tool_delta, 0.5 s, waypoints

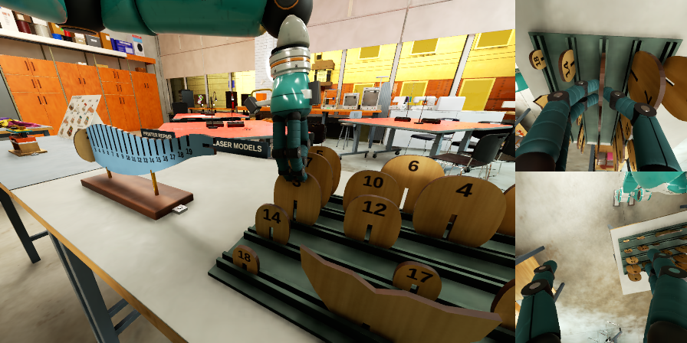R 368 -268 -171, 0 100 0, -75 0 66, 126, tips 0 -75 146, 12 74 147, -12 74 147. L 67 109 303, 12 99 -11, 51 3 86, 1, tips 0 10 146, 12 -9 147, -12 -9 147. Base. Head 41 20. Camera 1064, 0 34 94, 100 0 0

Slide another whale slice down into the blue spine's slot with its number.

R500500500500500500500 L509496436500500500499t500473485i500522488m500519490 B500500500 E496500
